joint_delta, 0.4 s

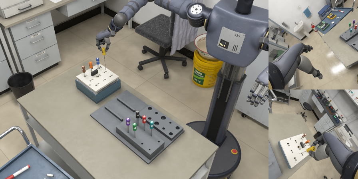R joints 60 98 -64 105 57 -76 79, 416 -618 1154, 0 0 -100, 43 -90 0, 6, tips 16 33 124, 16 62 125, 6 45 65, -10 42 58, -21 41 52. L joints 109 68 -75 121 88 -87 44, 458 255 1341, 0 0 -100, -98 19 0, 96, tips 15 12 123, 21 -106 124, 4 -106 125, -13 -107 122, -28 -104 102. Torso joints 852. Base. Camera 1413 362 2143, -58 -44 -69, -60 80 0

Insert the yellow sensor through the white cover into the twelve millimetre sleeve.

R471515462467491561525494t501507498i501493498m500500500r500500500l501500500 L500501500499500500499500 B500500500
